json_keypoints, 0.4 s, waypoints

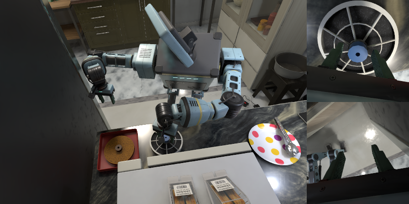R 369 -432 961, 0 0 -100, 1 -100 0, 56. L 533 -67 914, 0 1 -100, -25 -97 -1, 60. Base. Camera 964 18 1703, -63 -19 -75, -19 98 -8
{"right": {"points": [369.2, -432.6, 1081.4, 368.6, -394.1, 961.5, 369.5, -470.5, 961.3]}, "left": {"points": [532.9, -67.7, 1033.9, 523.1, -105.4, 913.7, 542.8, -28.4, 914.2]}, "base": [0.0, 0.0, 0.000]}

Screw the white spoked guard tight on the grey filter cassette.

{"right": {"points": [369.2, -432.4, 1081.3, 368.7, -393.9, 961.3, 369.5, -470.7, 961.3]}, "left": {"points": [532.7, -67.6, 1059.0, 519.9, -116.3, 938.7, 545.7, -17.5, 939.3]}}
